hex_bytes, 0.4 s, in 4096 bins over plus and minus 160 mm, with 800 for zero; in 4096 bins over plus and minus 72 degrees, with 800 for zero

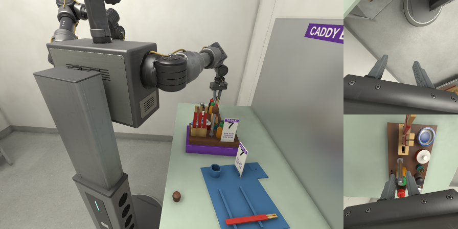R 324 507 1077, -1 100 0, -98 -1 -19, 24. L -318 287 1058, 0 100 0, -81 0 -58, 60. Base. Camera 1507, 0 51 86, 100 0 0

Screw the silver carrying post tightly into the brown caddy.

8098147FC7FB80A293C8B80080080080080080074D800800800
